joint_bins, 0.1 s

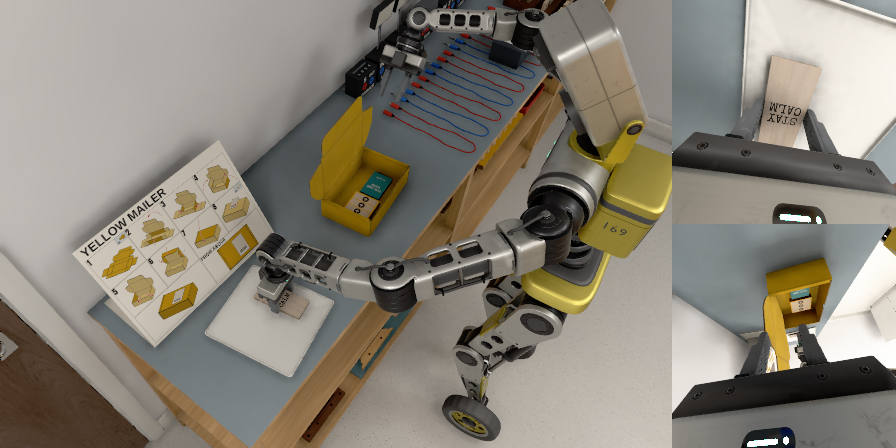R joints 93 36 -94 62 132 -73 -72, 568 -138 214, -1 66 -75, -100 -2 0, 40. L joints 75 50 -91 50 91 -74 5, 525 458 18, 0 0 -100, -9 100 0, 56. Torso joints 469. Base. Camera 70 925 1184, 32 -50 -80, -85 -53 0

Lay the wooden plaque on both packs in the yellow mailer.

128 128 128 128 128 128 128 94 128 128 128 128 128 128 128 122 128 128 128 128
